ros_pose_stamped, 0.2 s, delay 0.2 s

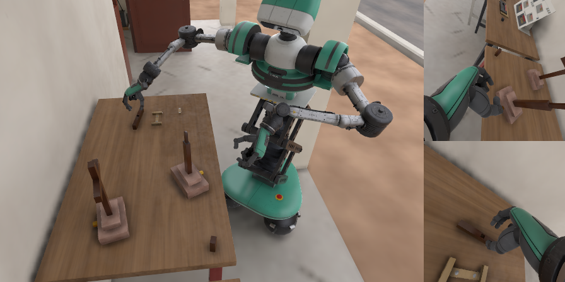R 494 -539 71, 0 0 -100, 56 -83 0, 38, tips 14 20 125, 24 73 125, 6 74 125, -10 40 66, -21 39 60. L 589 81 169, 49 -74 -46, -61 -66 43, 18, tips 17 -23 107, 17 -70 108, 6 -44 74, -10 -40 66, -21 -39 60. Base. Camera 1231 430 855, -62 -43 -65, -57 82 0
right_pose: {position: {x: 0.4936, y: -0.5390, z: 0.0708}, orientation: {x: 0.956, y: 0.294, z: -0.001, w: 0.000}}
right_gripper: {position: 0.0382}
right_thumb: {thumb_x: 0.0145, thumb_y: 0.0202, thumb_z: 0.1248}
right_index: {index_x: 0.0235, index_y: 0.0733, index_z: 0.1252}
right_middle: {middle_x: 0.0064, middle_y: 0.0736, middle_z: 0.1254}
right_ring: {ring_x: -0.0100, ring_y: 0.0401, ring_z: 0.0659}
right_little: {little_x: -0.0214, little_y: 0.0391, little_z: 0.0596}
left_pose: {position: {x: 0.5891, y: 0.0807, z: 0.1688}, orientation: {x: 0.828, y: -0.208, z: 0.382, w: 0.353}}
left_gripper: {position: 0.0185}
left_thumb: {thumb_x: 0.0170, thumb_y: -0.0233, thumb_z: 0.1070}
left_index: {index_x: 0.0169, index_y: -0.0699, index_z: 0.1078}
left_middle: {middle_x: 0.0063, middle_y: -0.0436, middle_z: 0.0738}
left_ring: {ring_x: -0.0096, ring_y: -0.0403, ring_z: 0.0657}
left_little: {little_x: -0.0212, little_y: -0.0391, little_z: 0.0597}
base: {forward: 0.0000, left: 0.0000, turn_left: 0.000}

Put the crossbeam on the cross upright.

right_pose: {position: {x: 0.4933, y: -0.5396, z: 0.0671}, orientation: {x: 0.956, y: 0.295, z: -0.002, w: 0.000}}
right_gripper: {position: 0.0386}
right_thumb: {thumb_x: 0.0145, thumb_y: 0.0199, thumb_z: 0.1248}
right_index: {index_x: 0.0237, index_y: 0.0734, index_z: 0.1255}
right_middle: {middle_x: 0.0064, middle_y: 0.0738, middle_z: 0.1255}
right_ring: {ring_x: -0.0102, ring_y: 0.0405, ring_z: 0.0654}
right_little: {little_x: -0.0210, little_y: 0.0393, little_z: 0.0591}
left_pose: {position: {x: 0.5893, y: 0.0806, z: 0.1672}, orientation: {x: 0.829, y: -0.208, z: 0.382, w: 0.353}}
left_gripper: {position: 0.0184}
left_thumb: {thumb_x: 0.0170, thumb_y: -0.0228, thumb_z: 0.1071}
left_index: {index_x: 0.0168, index_y: -0.0703, index_z: 0.1077}
left_middle: {middle_x: 0.0063, middle_y: -0.0436, middle_z: 0.0739}
left_ring: {ring_x: -0.0097, ring_y: -0.0402, ring_z: 0.0656}
left_little: {little_x: -0.0209, little_y: -0.0392, little_z: 0.0591}
